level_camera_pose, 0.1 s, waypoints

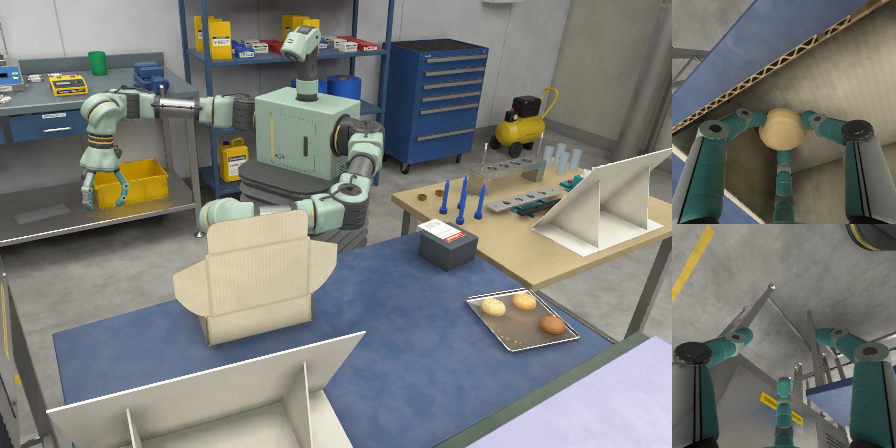R -609 629 1253, -13 98 -17, 80 0 -60, 79, tips 0 -48 146, 41 24 146, -41 24 146. L -230 740 953, -8 100 3, 91 6 42, 46, tips 0 31 147, 27 -15 147, -27 -16 147. Base. Camera 764, 2 47 88, 100 -4 0
R348657563487598483580500440079t500500500i500500500m500500500 L443685488492600503591506542046t500500500i500500500m500500500 B500500500

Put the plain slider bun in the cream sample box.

R348657563488598483581500441079 L443685488492600503591506542045i499500500m502501499
